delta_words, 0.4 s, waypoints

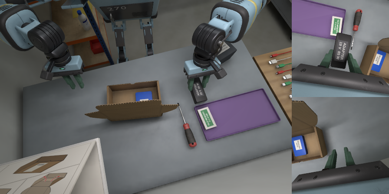R -295 552 241, 3 94 -33, -100 0 -9, 24. L 182 579 241, 6 94 -34, -98 -1 -21, 46. Base. Camera 703, -4 95 32, 100 4 0

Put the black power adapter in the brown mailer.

R right 0 L left 162 up 10 away 9 cw 4 close 18 B500500500
